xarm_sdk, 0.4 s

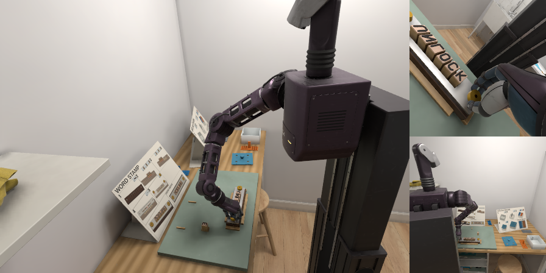R 294 -123 66, 0 0 -100, -100 4 0, 17, tips 12 25 104, 20 54 105, 4 55 105, -8 34 53, -18 33 48. Base. Camera 324 617 835, 6 -89 -45, -99 -1 -11
arm.set_servo_cartesian([294.0, -122.5, 65.6, 179.8, -0.2, -92.3])
arm.set_gripper_position(184)
arm.move_thumb(12.3, 24.5, 103.9)
arm.move_index(20.3, 54.5, 105.0)
arm.move_middle(4.5, 54.8, 104.8)
arm.move_ring(-8.3, 34.0, 52.5)
arm.move_little(-17.6, 32.5, 47.7)
base.move(0.0, 0.0, 0.0)

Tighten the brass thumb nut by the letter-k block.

arm.set_servo_cartesian([292.3, -122.2, 65.5, 180.0, 0.0, -145.0])
arm.set_gripper_position(22)
arm.move_thumb(15.4, 47.4, 96.0)
arm.move_index(18.0, 42.5, 101.1)
arm.move_middle(4.4, 43.7, 100.8)
arm.move_ring(-8.2, 33.9, 49.6)
arm.move_little(-17.3, 32.5, 45.0)
base.move(-0.1, 0.0, 0.0)
